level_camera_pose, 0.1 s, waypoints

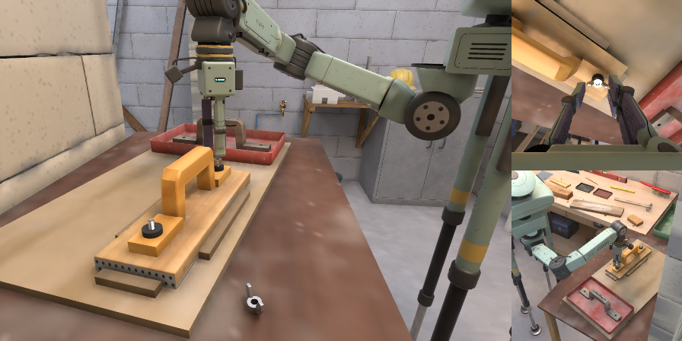R -70 171 553, 0 100 0, -31 0 95, 38. Base. Camera 1169, 1 38 93, 100 -2 0
R482543388500600500469500595038 B500500500

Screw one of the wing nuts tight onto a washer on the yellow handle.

R482543388500600500428500570038
